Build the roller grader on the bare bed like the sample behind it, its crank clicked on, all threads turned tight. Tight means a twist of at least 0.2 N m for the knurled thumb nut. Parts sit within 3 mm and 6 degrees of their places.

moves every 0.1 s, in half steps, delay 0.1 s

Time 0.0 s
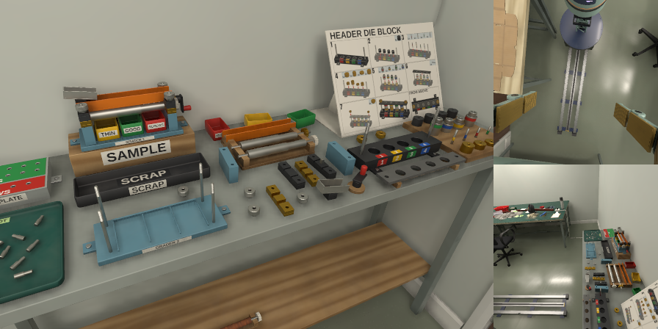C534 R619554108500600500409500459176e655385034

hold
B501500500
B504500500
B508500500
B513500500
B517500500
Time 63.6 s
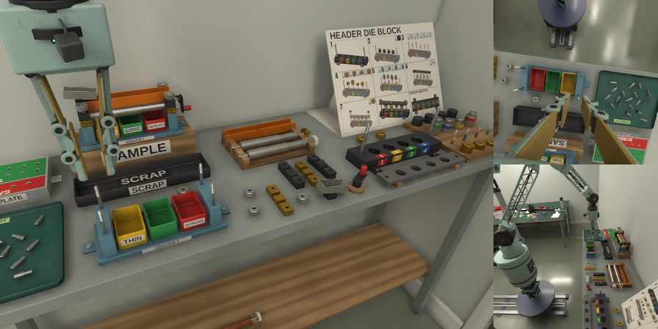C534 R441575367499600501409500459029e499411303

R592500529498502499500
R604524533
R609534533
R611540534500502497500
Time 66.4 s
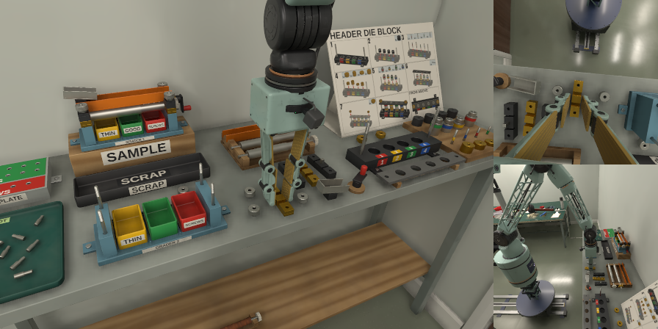C534 R521610392500600500407500463029e537422338

hold
R500500500500500500483
hold
hold
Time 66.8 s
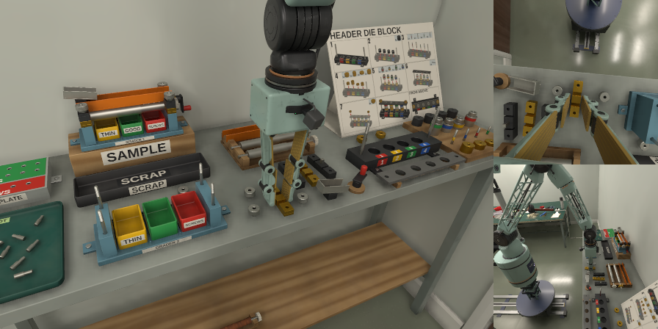C534 R521610392500600500407500463028e537422338

hold
hold
hold
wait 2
R496476499
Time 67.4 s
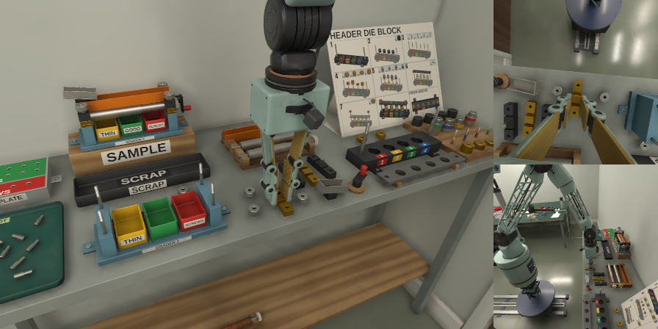C534 R521610392500600500407500463021e537422338

R490452497
R467436490500498500500
R444438484
R423438478498498499500
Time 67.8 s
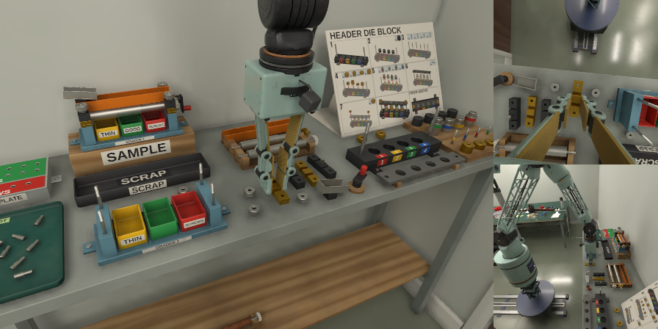C534 R516600390500600501407500462021e537417332

R416440474498496499500
R413442475
R417446476499498502500
R428452479499498504500
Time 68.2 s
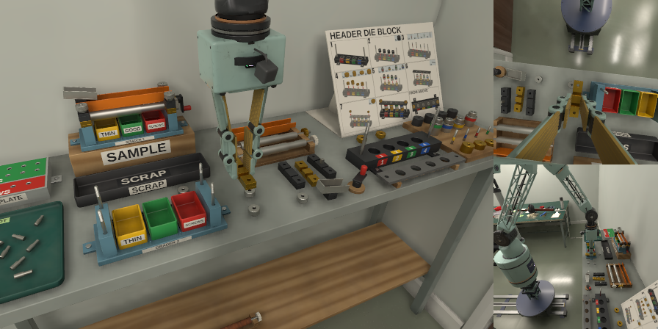C534 R497587385502600501408502461021e528410320

R440460483
R454470487498498503500
R466480491
R481496495
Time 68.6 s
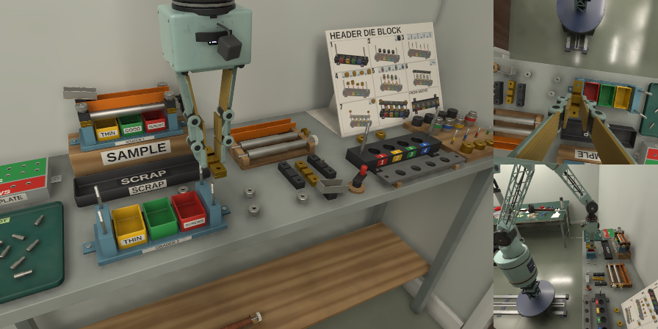C534 R485579381501600500409501459021e523406312

R490508497
R496510499
hold
hold
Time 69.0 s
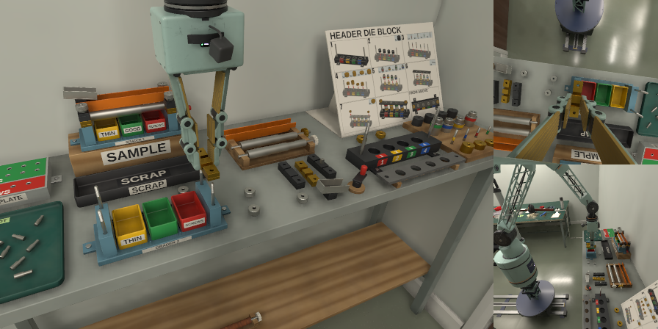C534 R483580380500600500409500459021e521407313

hold
R500510500
R500522500
R500522500
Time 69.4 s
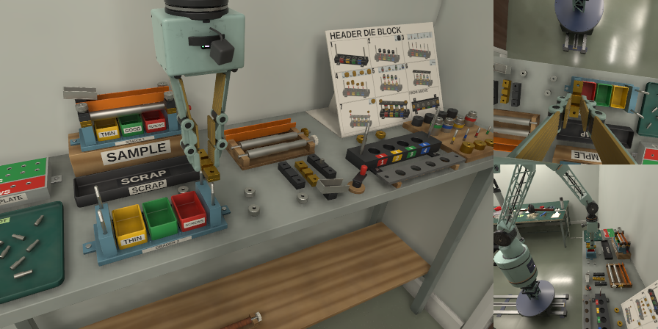C534 R483582380500600500409500459021e521407313

R500512500
R500504500
hold
hold
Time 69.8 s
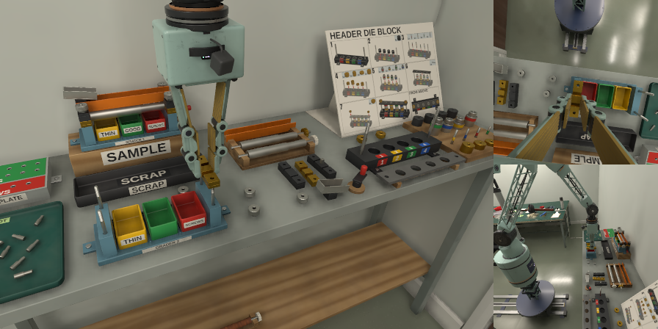C534 R483585380500600500409500459021e520409315

R500514500
R503526500
R502526501
R500516500
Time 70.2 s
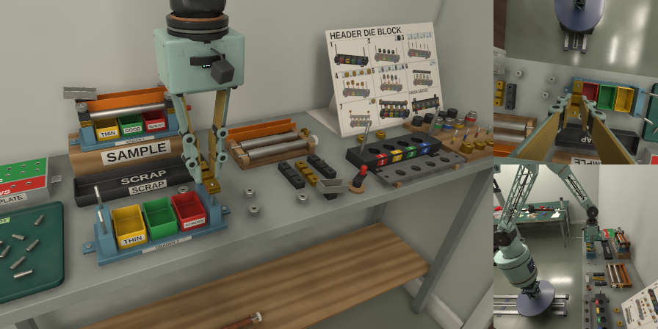C534 R483589380500600500409500459021e519411317

hold
R500506500500500500500
hold
hold
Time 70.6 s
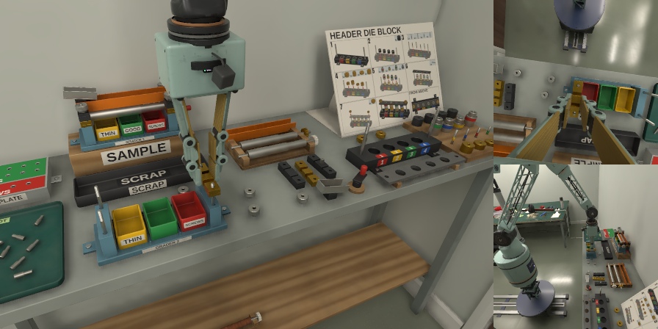C534 R483589380500600501409500459021e519411317

R500504500
R500502500
R502502501
R502502504
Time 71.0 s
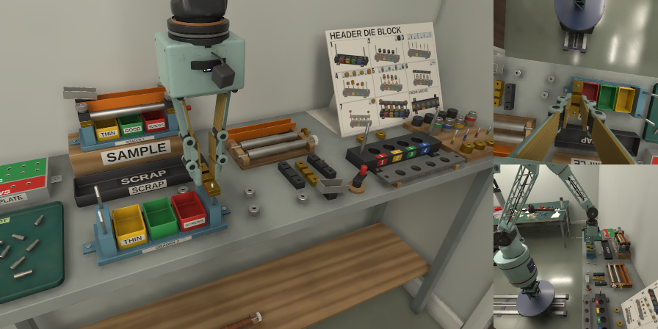C534 R483589380500600500409500459021e519411317

R500502500
R499502494
hold
R501502498
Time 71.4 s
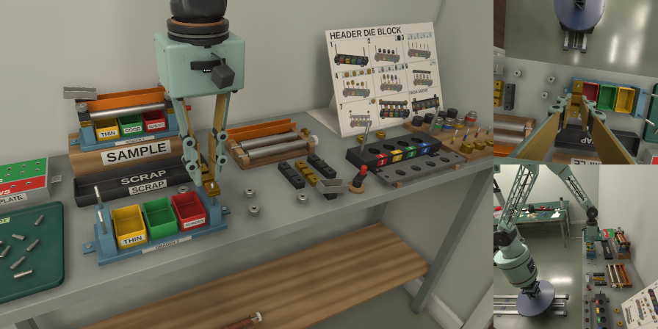C534 R483589380500600500409500459021e519411317

R504500501
R506500499
R500498500
R495498503
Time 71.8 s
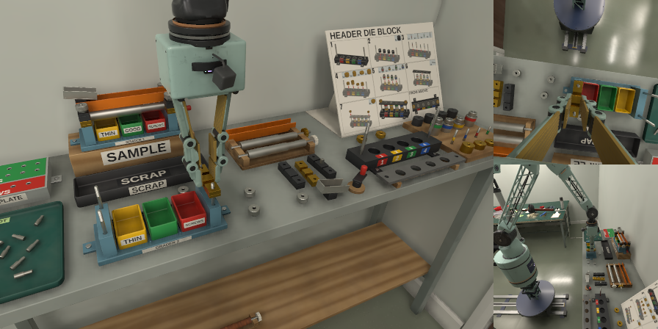C534 R483590380499600500409499459021e519412318

hold
R500498500
R503498500
hold
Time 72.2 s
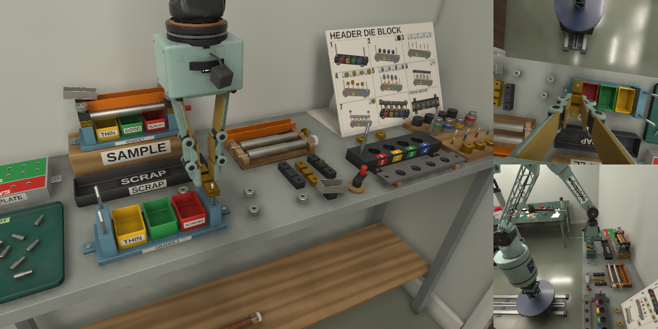C534 R483590380500600500409500459021e518412318

hold
R500502500
R500504500
hold
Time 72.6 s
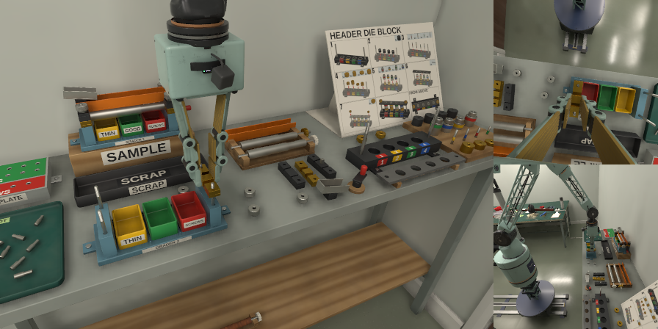C534 R483590380500600500409500459021e519412318

hold
hold
R500516500
R500530500
R500530500
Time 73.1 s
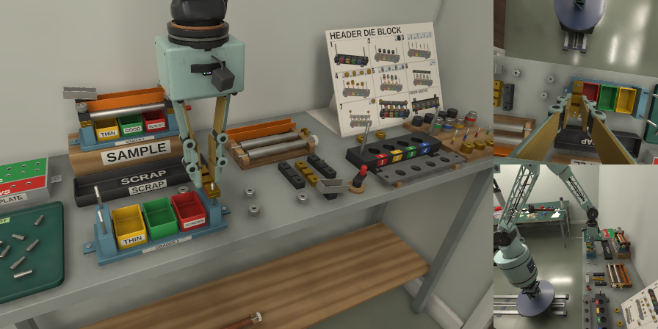C534 R483591380500600500409500459021e518413319

R500516500
R500506500
hold
hold
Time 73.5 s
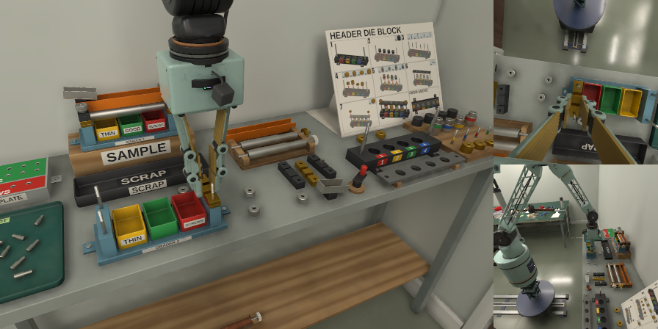C534 R483596380500600500409500459021e517415321

R500500500500500500510
R500500500500500500505
hold
hold
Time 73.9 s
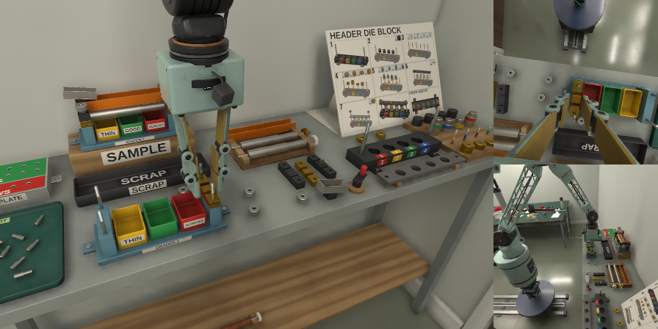C534 R483596381500600500409500459032e517415321

hold
hold
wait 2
R500472500
R502444501
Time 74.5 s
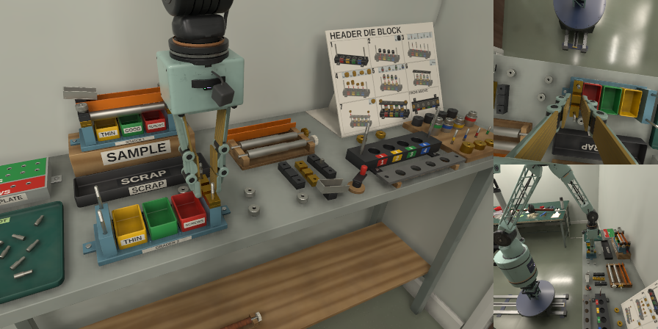C534 R483596380500600500409500459026e517415321

R512424504
R524430514
R546450529500502500500
R566478542
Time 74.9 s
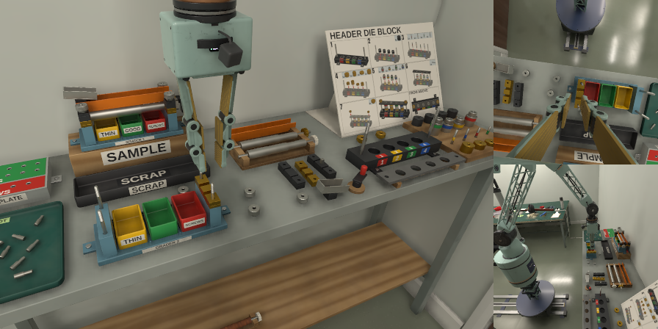C534 R487580383500600500409500459027e523408314

R582510551498504499500
R591530556498504499500
R594538559501504498500
R595538557501504498500
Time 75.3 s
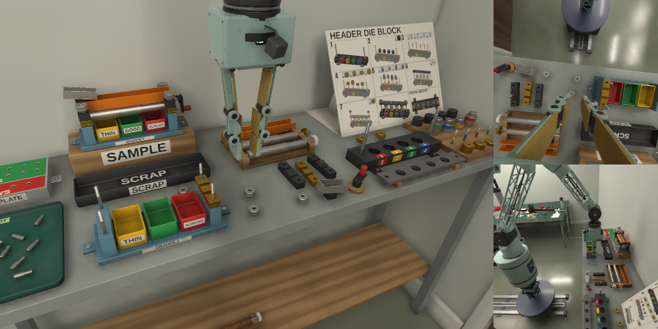C534 R505583394499600499408499461027e532409321

R595538557
R594538559502504497500
R586536552
R578532546
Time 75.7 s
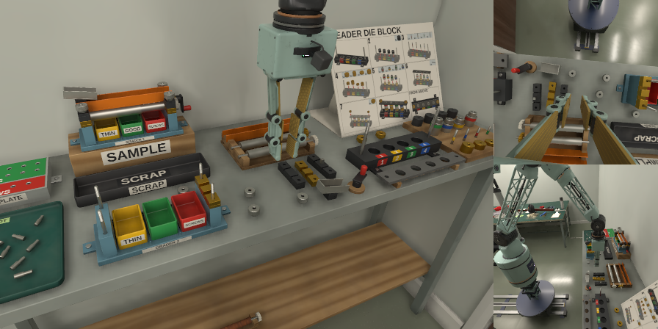C534 R525591407499600499407498464027e543416332

R563526539504502498500
R551520532
R537516521502502497500
R522510514502502497500
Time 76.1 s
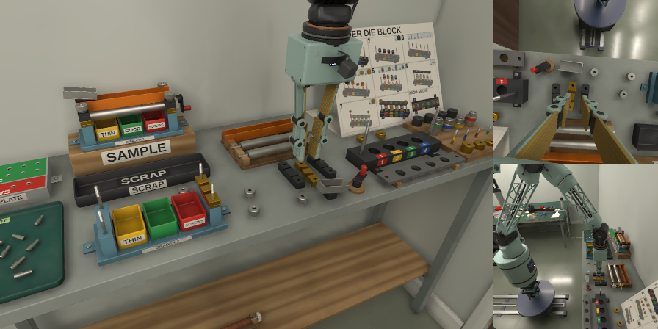C534 R538597415499600499406498465027e551421340

R509504507
hold
hold
hold
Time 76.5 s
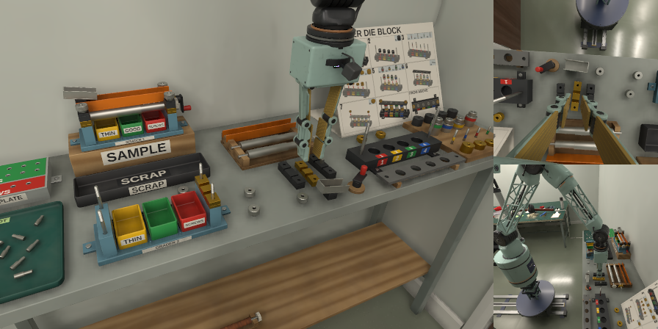C534 R540598416500600500406499466027e553423342

R500518500
R498536499
R497546500
R497540500
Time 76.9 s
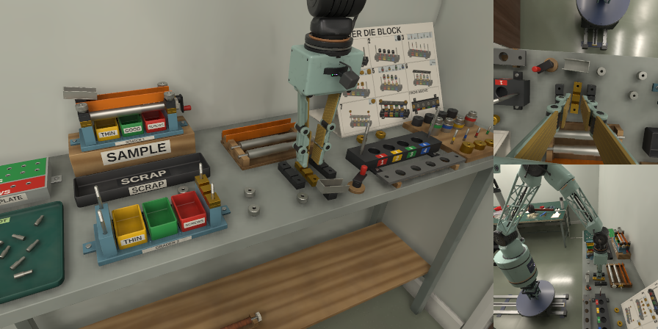C534 R540603416500600500406500466027e552425343

R500530500
R501520498
R500508500
hold
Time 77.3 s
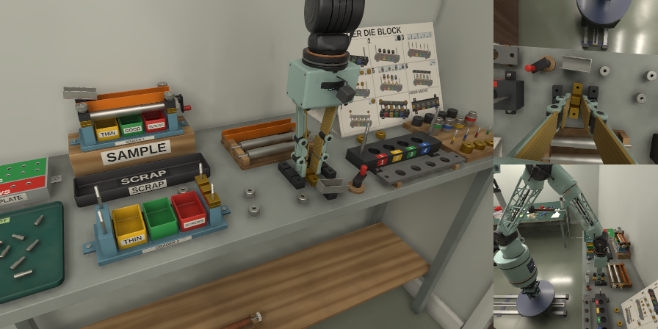C534 R540609416500600500406500466026e551429347

hold
hold
R500500500500500500485
hold
hold
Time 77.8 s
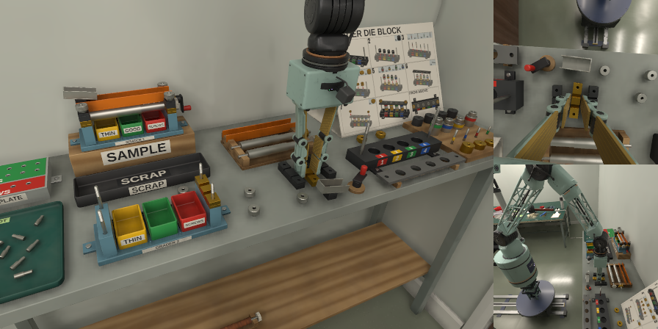C534 R540609416500600500406500466025e551429347

hold
hold
hold
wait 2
R500468500
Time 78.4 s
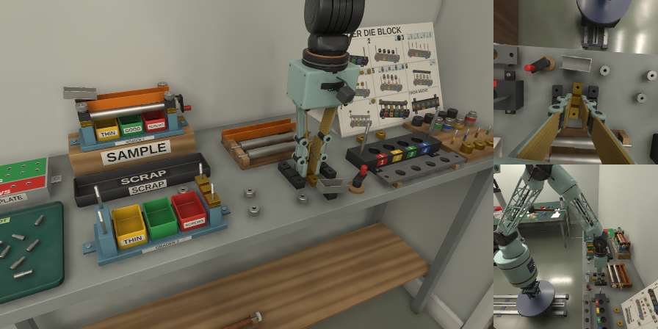C534 R540609416500600500406500466021e551429347

R498434499
R489402491
R476396486
R448408472
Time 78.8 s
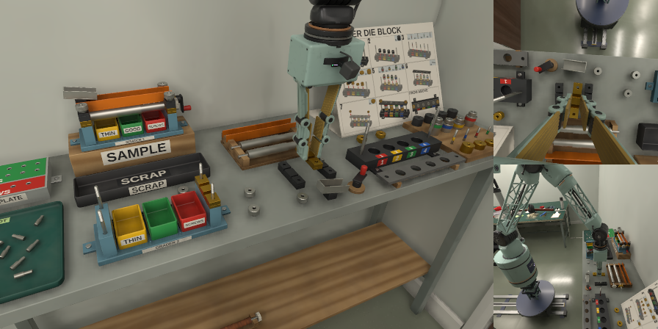C534 R538594415500600501406500466021e552421340

R423434459498498499500
R404466447
R396484441497498500500
R392492440498496503500
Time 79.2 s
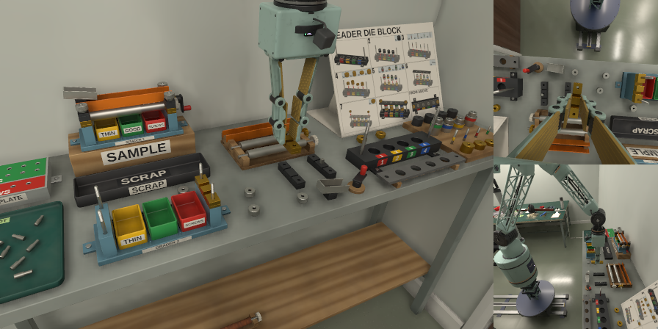C534 R521581405501600501406502465021e544411327

R390494439498496503500
R390492439
R392494440498498503500
R392492440
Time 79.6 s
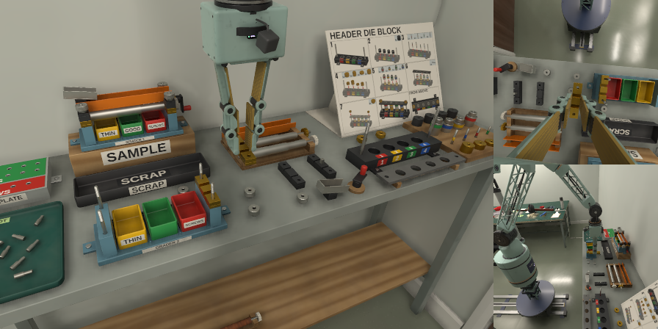C534 R498580392502600501407502463021e531408319

R390492442498498503500
R390492442498496503500
R390494439
R390494439
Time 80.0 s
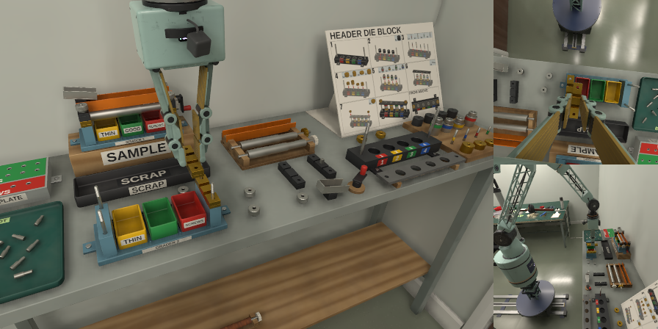C534 R474578378502600501408502461021e518407311

R392492440498498503500
R401494445
R409494451499498504500
R425496459
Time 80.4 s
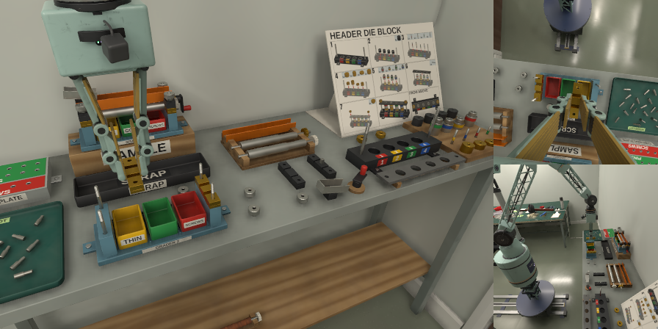C534 R452577366502600501408502460021e506408303

R444498468498498503500
R465508483
R481516492
hold
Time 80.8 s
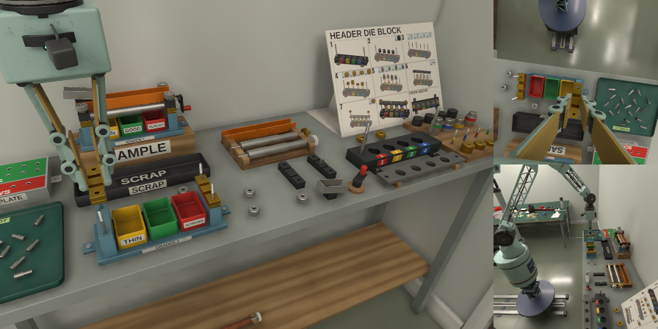C534 R441577359501600500409501459021e499409299

R500502500
hold
R500500500
hold
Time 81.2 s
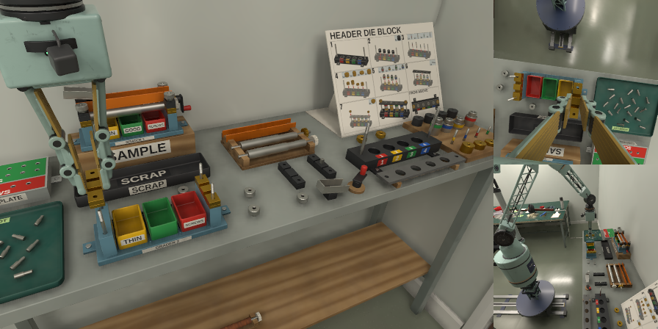C534 R441579359500600500409500459021e498410300

hold
R500510500
R500522500
R500522500
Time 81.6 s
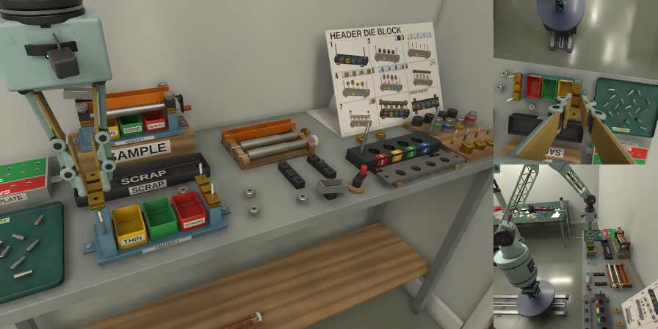C534 R441580359500600500409500459021e498411300

R500512500
R500504500
hold
hold
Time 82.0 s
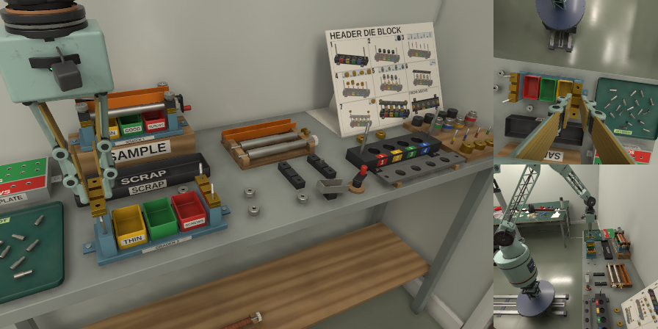C534 R441583359500600500409500459021e497412302

R500514500
R498528499
R498528499
R500514500
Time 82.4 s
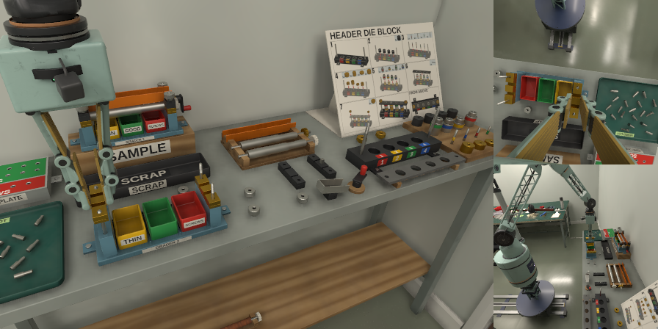C534 R440587359501600500409500459021e495414303

R502504501
hold
hold
hold
R500516500
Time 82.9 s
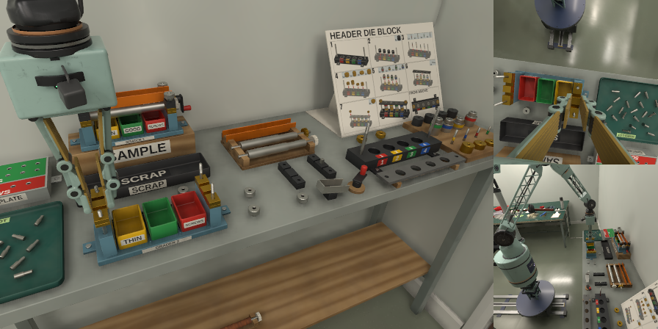C534 R440588359500600500409500459021e494415304

R500532500
R500532500
R500518500
hold
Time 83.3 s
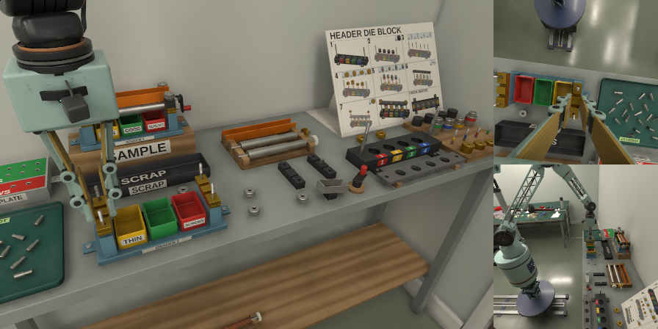C534 R440594359501600500409501459021e492418306

hold
R501500498
hold
R500502500500500500510
R500502500500500500506
hold
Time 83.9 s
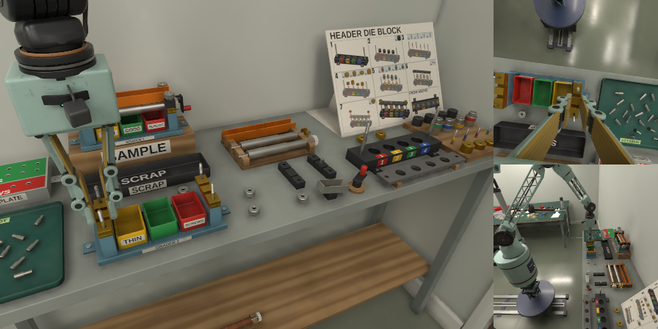C534 R441595359500600500409500459021e492418307

hold
hold
hold
R500470500
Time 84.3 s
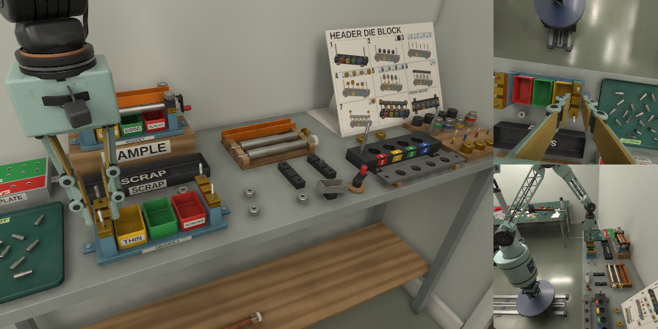C534 R441595359500600500409500459027e492418307

R502440501
R513422510500506500500
R526428525500516500500
R548448546500526500500
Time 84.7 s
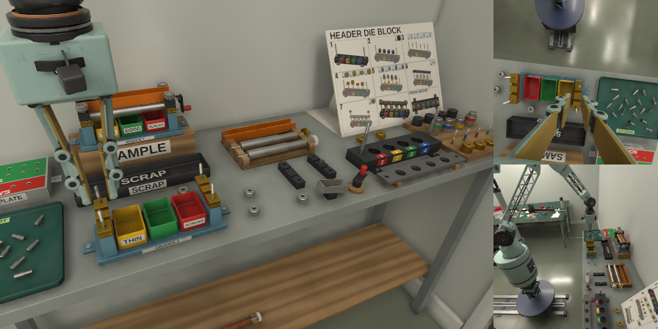C534 R442582361500600501407500462027e497412302

R567474560498536499500
R578502572498542499500
R585514577498546499500
R588518579500548500500
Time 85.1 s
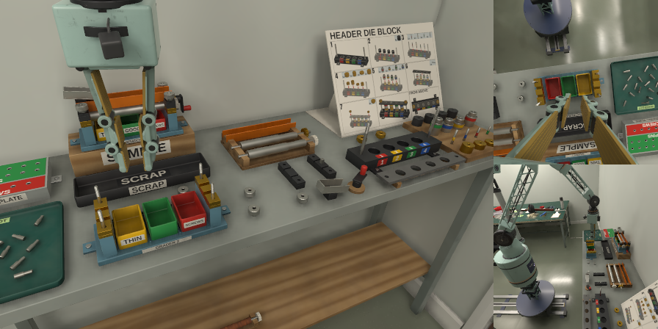C534 R457578375500600499401500489027e507410307

R588518579501546498500
R586518578502546497500
R586518578502546497500
R588520579502546497500
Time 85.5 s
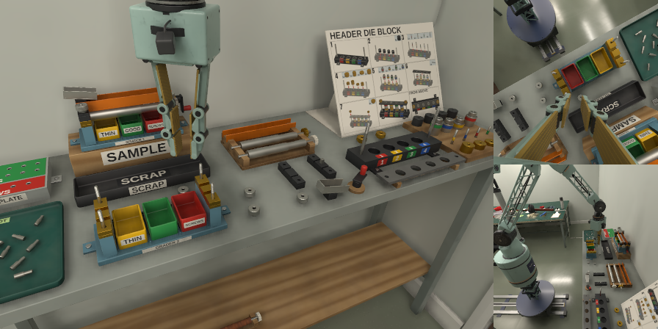C534 R476581392499600498403500525027e517413319

R588518579504548498500
R586518578504548498500
R586518578502546497500
R586518578502546497500
